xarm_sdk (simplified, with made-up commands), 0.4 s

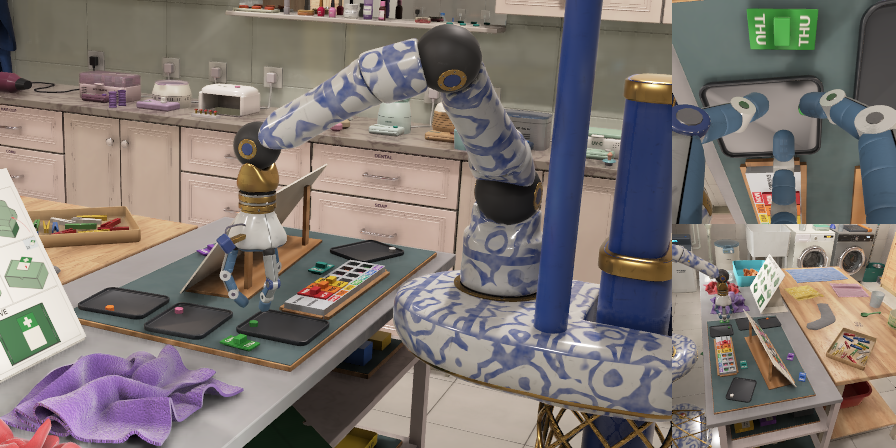R 389 273 76, -2 -1 -100, 83 -56 -1, 28, tips 0 -22 147, 19 11 146, -19 11 147. Base. Camera -315 1576 608, 39 -88 -26, -91 -41 4
arm.set_servo_cartesian([389.0, 272.8, 75.9, -179.5, 0.9, 56.1])
arm.set_gripper_position(167)
arm.move_thumb(0.0, -21.8, 146.5)
arm.move_index(19.1, 11.0, 146.5)
arm.move_middle(-19.1, 10.8, 146.6)
base.move(0.0, 0.0, 0.0)

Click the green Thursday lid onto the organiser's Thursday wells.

arm.set_servo_cartesian([393.0, 323.2, 61.7, -179.1, 0.4, 55.5])
arm.set_gripper_position(166)
arm.move_thumb(0.0, -22.0, 146.6)
arm.move_index(19.2, 11.2, 146.4)
arm.move_middle(-18.9, 10.9, 146.5)
base.move(0.0, 0.2, 0.0)
